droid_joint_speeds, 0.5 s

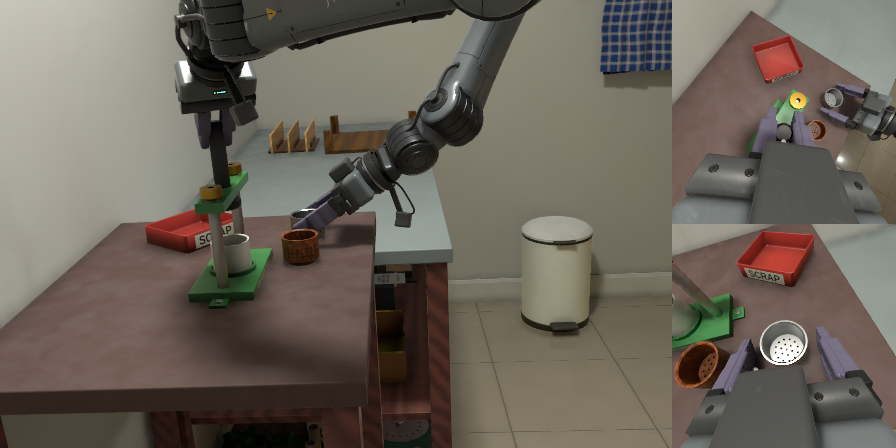R joints -24 20 -31 72 32 5 33, 301 -296 880, 82 -10 -56, -12 -99 0, 82. L joints 1 -9 -27 84 -34 -54 -11, 406 -145 1059, 22 -60 -77, -94 -35 0, 21. Torso joints 743. Base. Camera 197 819 1231, 5 -95 -31, -100 -3 -7

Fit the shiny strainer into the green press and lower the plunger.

[0.00, 0.00, 0.00, 0.00, 0.00, 0.00, 0.00, 0.48, 0.00, 0.00, 0.00, 0.00, 0.00, 0.00, 0.00, 0.85, 0.000, 0.000, 0.000, 0.000]
